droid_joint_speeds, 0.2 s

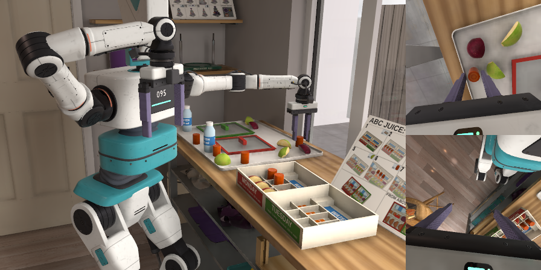R joints 146 48 -108 116 -47 97 -115, 316 -197 1098, 0 0 -100, 0 100 0, 128. L joints 72 77 -67 50 -97 91 -68, 393 697 849, 0 1 -100, -65 -76 -1, 46. Torso joints 299. Base. Camera 983 -1017 1394, -53 80 -29, 84 55 0

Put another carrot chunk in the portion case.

[0.00, 0.00, 0.00, 0.00, 0.00, 0.00, 0.00, 0.00, -0.08, -0.01, -0.02, -0.02, 0.05, -0.09, -0.01, 0.64, 0.000, 0.000, 0.000, 0.00]
